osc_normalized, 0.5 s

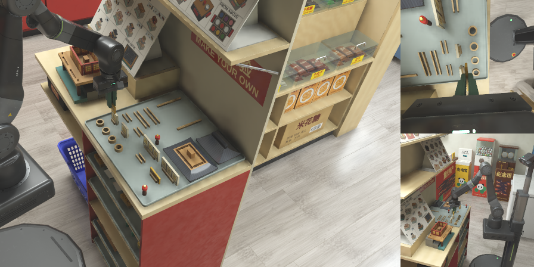R 475 -27 129, 0 -1 -100, -98 20 0, 5. Base. Camera -240 -1009 1179, 57 44 -69, 70 -70 12

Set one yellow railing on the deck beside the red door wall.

[0.062, 0.696, 0.196, 0.011, -0.001, -0.025, 1.00, 0.000, 0.000, 0.000]
